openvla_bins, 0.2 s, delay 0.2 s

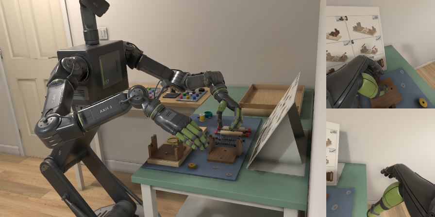R 95 102 1047, 52 77 37, 60 -1 -80, 96, tips 15 -12 123, 21 106 124, 4 106 125, -13 107 122, -28 104 102. L 239 66 1258, -27 93 -26, -86 -11 50, 27, tips 15 -26 124, 21 -68 125, 4 -68 125, -13 -68 121, -28 -70 109. Base. Camera 608, -9 -95 -31

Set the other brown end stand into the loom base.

128 128 128 128 128 128 255 128 128 128 128 128 128 128 128 128 128 128 128 128 128 128 138 138 129 130 127 127 70 128 128 128 128 128 128 128 128 128 128 128 128 128 128 128 128 128 128
